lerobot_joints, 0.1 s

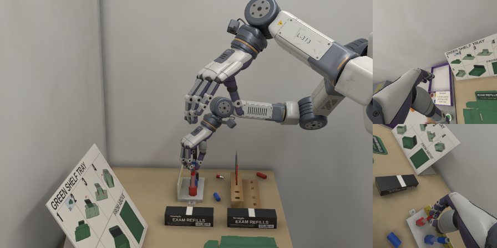R joints -18 46 28 98 58 -61 -17, 429 -552 116, 2 -4 -100, 100 3 2, 5, tips 16 37 124, 24 56 125, 6 57 125, -10 43 56, -22 41 51. L joints 91 12 -66 83 53 -98 61, 625 -8 452, 0 0 -100, -100 0 0, 96, tips 15 12 123, 21 -106 124, 4 -106 125, -13 -107 122, -28 -104 102. Torso joints 851. Base. Camera 1090 915 718, -38 -88 -27, -92 40 0
{"right_j1.pos": -18.2, "right_j2.pos": 45.7, "right_j3.pos": 28.5, "right_j4.pos": 98.2, "right_j5.pos": 57.5, "right_j6.pos": -61.2, "right_j7.pos": -17.3, "right_grip.pos": 5, "right_thumb_x.pos": 15.8, "right_thumb_y.pos": 36.9, "right_thumb_z.pos": 124.3, "right_index_x.pos": 23.6, "right_index_y.pos": 55.8, "right_index_z.pos": 125.1, "right_middle_x.pos": 5.7, "right_middle_y.pos": 57.2, "right_middle_z.pos": 124.8, "right_ring_x.pos": -9.9, "right_ring_y.pos": 43.3, "right_ring_z.pos": 55.7, "right_little_x.pos": -21.7, "right_little_y.pos": 41.4, "right_little_z.pos": 51.0, "left_j1.pos": 91.4, "left_j2.pos": 11.8, "left_j3.pos": -66.3, "left_j4.pos": 82.9, "left_j5.pos": 53.2, "left_j6.pos": -98.3, "left_j7.pos": 60.8, "left_grip.pos": 100, "left_thumb_x.pos": 15.1, "left_thumb_y.pos": 12.0, "left_thumb_z.pos": 123.1, "left_index_x.pos": 21.1, "left_index_y.pos": -105.7, "left_index_z.pos": 124.2, "left_middle_x.pos": 4.0, "left_middle_y.pos": -106.2, "left_middle_z.pos": 125.3, "left_ring_x.pos": -12.5, "left_ring_y.pos": -106.9, "left_ring_z.pos": 121.5, "left_little_x.pos": -28.1, "left_little_y.pos": -104.4, "left_little_z.pos": 102.2, "t1.pos": 850.9, "forward.pos": 0.0, "left.pos": 0.0, "turn_left.pos": 0.0}

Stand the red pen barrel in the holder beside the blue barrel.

{"right_j1.pos": -18.2, "right_j2.pos": 45.6, "right_j3.pos": 28.3, "right_j4.pos": 98.0, "right_j5.pos": 57.4, "right_j6.pos": -60.9, "right_j7.pos": -17.4, "right_grip.pos": 0, "right_thumb_x.pos": 17.3, "right_thumb_y.pos": 46.9, "right_thumb_z.pos": 121.3, "right_index_x.pos": 22.4, "right_index_y.pos": 51.9, "right_index_z.pos": 124.1, "right_middle_x.pos": 5.5, "right_middle_y.pos": 51.0, "right_middle_z.pos": 122.0, "right_ring_x.pos": -10.0, "right_ring_y.pos": 43.6, "right_ring_z.pos": 55.4, "right_little_x.pos": -21.1, "right_little_y.pos": 41.0, "right_little_z.pos": 51.2, "left_j1.pos": 91.4, "left_j2.pos": 11.8, "left_j3.pos": -66.3, "left_j4.pos": 82.8, "left_j5.pos": 53.2, "left_j6.pos": -98.3, "left_j7.pos": 60.8, "left_grip.pos": 100, "left_thumb_x.pos": 15.1, "left_thumb_y.pos": 12.0, "left_thumb_z.pos": 123.1, "left_index_x.pos": 21.1, "left_index_y.pos": -105.7, "left_index_z.pos": 124.2, "left_middle_x.pos": 4.0, "left_middle_y.pos": -106.2, "left_middle_z.pos": 125.3, "left_ring_x.pos": -12.5, "left_ring_y.pos": -106.9, "left_ring_z.pos": 121.6, "left_little_x.pos": -28.1, "left_little_y.pos": -104.4, "left_little_z.pos": 102.2, "t1.pos": 850.9, "forward.pos": 0.0, "left.pos": 0.1, "turn_left.pos": 0.0}
